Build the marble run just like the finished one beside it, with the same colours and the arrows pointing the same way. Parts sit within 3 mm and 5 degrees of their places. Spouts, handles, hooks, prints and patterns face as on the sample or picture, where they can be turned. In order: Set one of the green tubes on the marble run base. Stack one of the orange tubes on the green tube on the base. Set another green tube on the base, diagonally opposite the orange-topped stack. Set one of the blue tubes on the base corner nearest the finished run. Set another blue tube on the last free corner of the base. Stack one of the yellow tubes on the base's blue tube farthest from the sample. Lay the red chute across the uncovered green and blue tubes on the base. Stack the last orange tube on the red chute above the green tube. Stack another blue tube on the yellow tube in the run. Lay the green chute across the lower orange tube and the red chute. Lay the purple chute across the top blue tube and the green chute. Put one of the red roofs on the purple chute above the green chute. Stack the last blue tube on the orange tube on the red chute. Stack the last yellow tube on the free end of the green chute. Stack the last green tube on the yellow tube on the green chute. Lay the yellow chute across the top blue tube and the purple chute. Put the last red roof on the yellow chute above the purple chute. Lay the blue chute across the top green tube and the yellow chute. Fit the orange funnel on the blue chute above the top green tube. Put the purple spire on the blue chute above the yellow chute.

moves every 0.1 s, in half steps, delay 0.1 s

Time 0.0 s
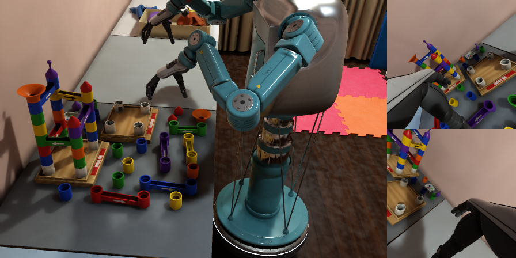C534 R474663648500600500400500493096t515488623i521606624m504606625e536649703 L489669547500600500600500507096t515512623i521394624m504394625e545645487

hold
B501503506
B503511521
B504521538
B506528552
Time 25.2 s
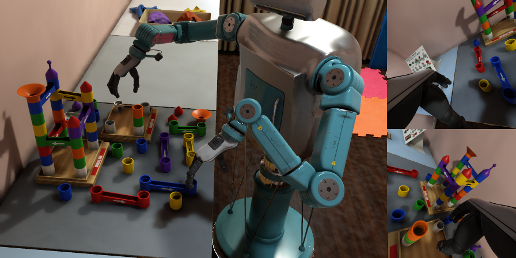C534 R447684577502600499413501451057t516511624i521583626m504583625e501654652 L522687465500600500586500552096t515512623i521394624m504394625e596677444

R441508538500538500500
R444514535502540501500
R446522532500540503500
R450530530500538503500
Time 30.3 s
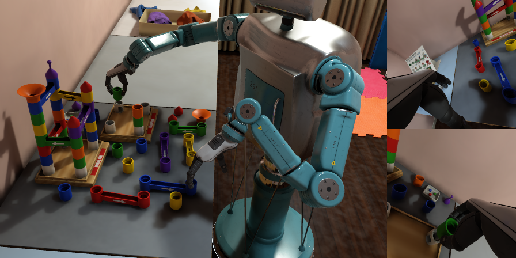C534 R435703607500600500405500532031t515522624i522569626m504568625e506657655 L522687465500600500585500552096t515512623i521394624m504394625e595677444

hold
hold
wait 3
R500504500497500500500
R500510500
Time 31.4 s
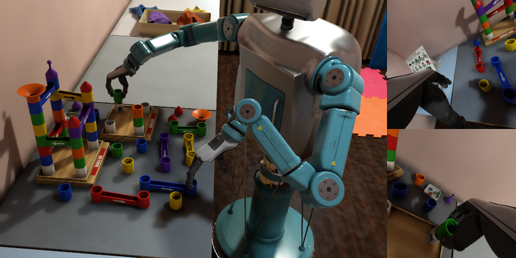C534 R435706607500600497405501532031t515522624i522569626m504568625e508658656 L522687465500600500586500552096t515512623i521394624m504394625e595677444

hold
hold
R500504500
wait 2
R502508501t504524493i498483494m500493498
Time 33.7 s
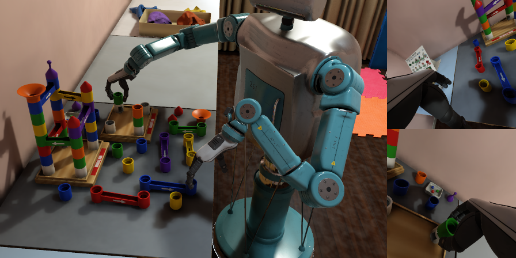C534 R435709607500600497405501532043t516516624i521575626m504575625e508660655 L522686465500600500586500552096t515512623i521394624m504394625e595677444

R500462500t500496500
R494440488500494500500
R486430475500488500500
R477442458500478500500
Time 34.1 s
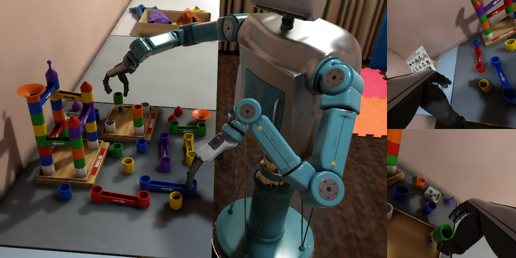C534 R434700605500600497404500529057t516510624i521583626m504583625e507657656 L522686465500600500586500552096t515512623i521394624m504394625e595677444

R471466446502468501500
R469486442503462500500
R469494444500460500500
R470500447500460500500
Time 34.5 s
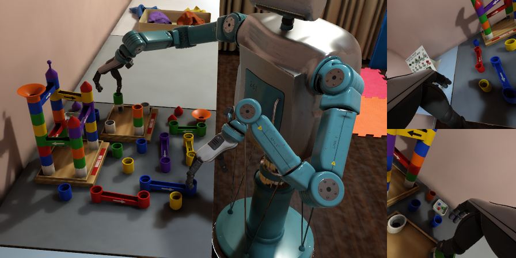C534 R428694595500600499400500506057t516510624i521583626m504583625e501658649 L522687465500600500585500552096t515512623i521394624m504394625e595677444

R472506451500462500500
R472514454500462500500
R472520457500462503500
R474524455500460503500
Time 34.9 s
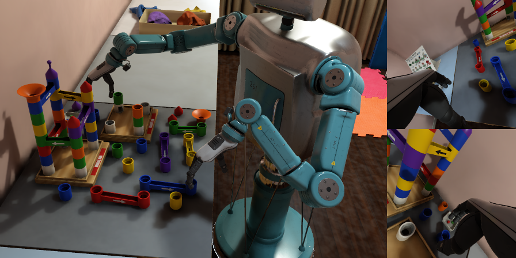C534 R422695584501600499402501478057t516510624i521583626m504583625e496661642 L522687465500600500585500552096t515512623i521394624m504394625e595677444

R474528455502460501500
R473532452500462500500
R473534452500462500500
R475534456500466503500
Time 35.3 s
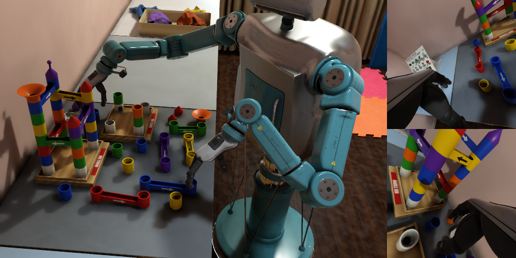C534 R416702575501600500413501451057t516510624i521583626m504583625e492663634 L522687465500600500585500552096t515512623i521394624m504394625e595677444

R480536463500472503500
R488532473499478502500
R492528484500486500500
R495518494502492501500
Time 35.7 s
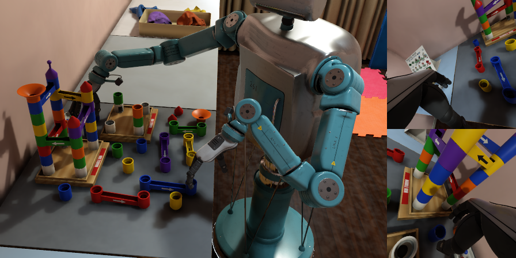C534 R412709568500600500424500435057t516510624i521583626m504583625e489665625 L522687465500600500585500552096t515512623i521394624m504394625e595677444

R498510499
R500504500
hold
hold
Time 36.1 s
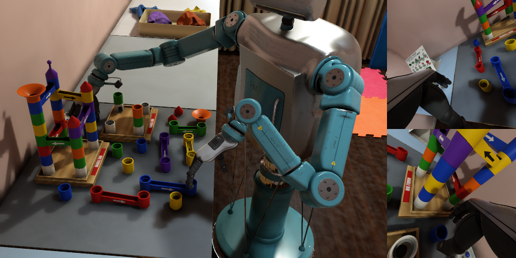C534 R412711567500600501425500434057t516510624i521583626m504583625e489665623 L522687465500600500586500552096t515512623i521394624m504394625e595677444

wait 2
R500518497498500499500t500506500i500497500m500496500
R500536497t500507500i500496500m500495500
R501544498i500496500
R500542500t499504500i500495500m500495500
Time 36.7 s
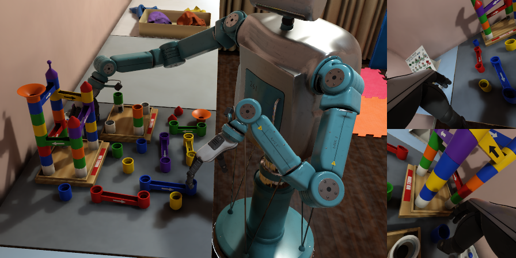C534 R412713567500600500425500434053t516513624i521582626m504581625e489667622 L522687465500600500586500552096t515512623i521394624m504394625e596677444

R500534500t499504500i500495500m500495500
R500526500i500494500m500495500
R500516500t500504500i500494500m500495500
Rt500504500i500494500m500495500
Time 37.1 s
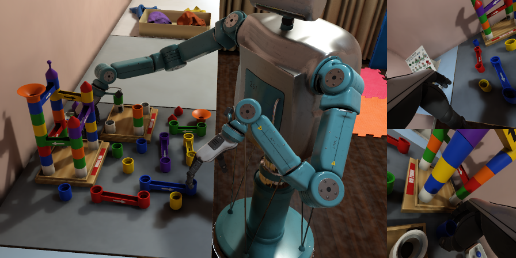C534 R412721567500600500425500434040t515519624i521575626m504574625e490669620 L522687465500600500585500552096t515512623i521394624m504394625e595677444

Rt500504500i500494500m500495500
Rt500501500m500495500
Ri500497499m501500500
Rt501507499i500495499m500499500
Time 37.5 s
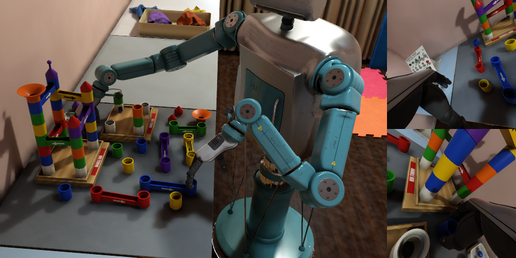C534 R412722567500600500425500434033t515521625i521569626m504569625e490669620 L522687465500600500586500552096t515512623i521394624m504394625e595677444

Rt501515497i500492498m500498499
R500490500t502518496i499490497m500496498
R500468500i499489497
R504442501t502517496i499488497m500494498
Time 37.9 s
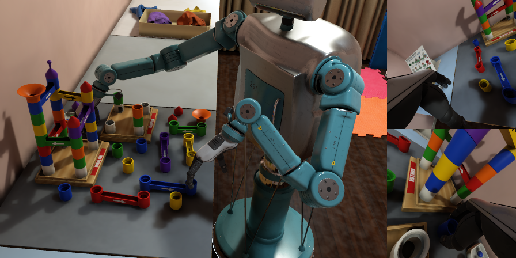C534 R412722567500600500425500434031t515523624i521569626m504569625e490669620 L522687465500600500586500552096t515512623i521394624m504394625e595677444

R510424503
R532422504
R562436504
R578460506e524488568
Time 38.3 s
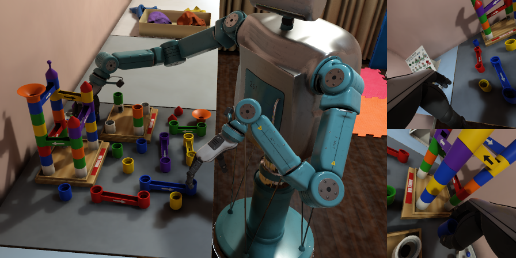C534 R415708567500600500425500434030t515523624i521569626m504568625e490665626 L522687465500600500586500552096t515512623i521394624m504394625e595677444

R574478508498500499500
R558494509 L500500500
R538506506
R520510503
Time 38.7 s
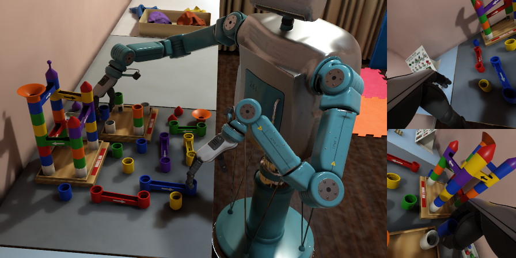C534 R430702568500600499425499434030t515523624i521569626m504568625e495663639 L522687465500600500586500552096t515512623i521394624m504394625e595678444

R507508500
R502506501
hold
hold
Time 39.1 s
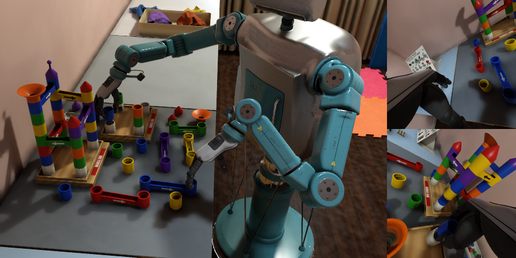C534 R433703569500600499425500434030t515523624i521569626m504568625e497664640 L522687465500600500586500552096t515512623i521394624m504394625e595678444

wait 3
R499502502
R499506502500500497500
R499512502
R500516500
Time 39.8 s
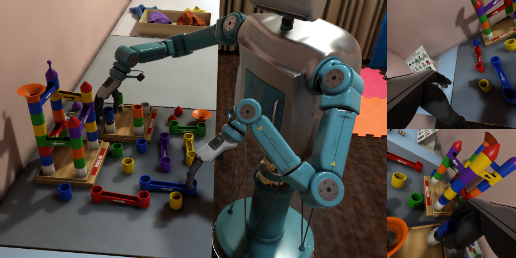C534 R432704569501600499425500434030t515523624i521569626m504568625e497664640 L522687465500600500586500552096t515512623i521394624m504394625e595678444

R501518498
R500516500
R500512500
hold
